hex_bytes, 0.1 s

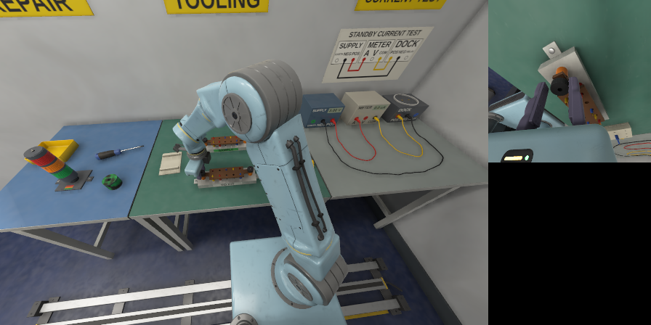R -169 520 401, 0 100 0, 17 0 99, 33. Base. Camera 585, 0 77 64, 100 0 0

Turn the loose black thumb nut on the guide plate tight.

8207F77FF7FF7FF6088B4800800800
